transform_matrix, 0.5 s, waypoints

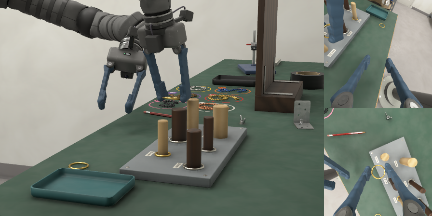R 611 -318 103, 19 17 -97, 81 -58 6, 44. L 476 -244 68, -21 -73 -65, -98 17 12, 50. Camera 533 -1522 332, 4 98 -21, 100 -4 0
right matrix: 0.547 0.815 0.192 0.611 0.798 -0.577 0.174 -0.318 0.252 0.058 -0.966 0.103; gripper: 0.044
left matrix: -0.026 -0.978 -0.208 0.476 -0.664 0.172 -0.728 -0.244 0.747 0.119 -0.654 0.068; gripper: 0.050

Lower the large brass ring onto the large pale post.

right matrix: 0.798 0.341 0.497 0.711 0.295 -0.940 0.171 -0.380 0.526 0.011 -0.851 0.113; gripper: 0.036
left matrix: -0.026 -0.978 -0.208 0.422 -0.663 0.173 -0.728 -0.303 0.748 0.119 -0.653 0.073
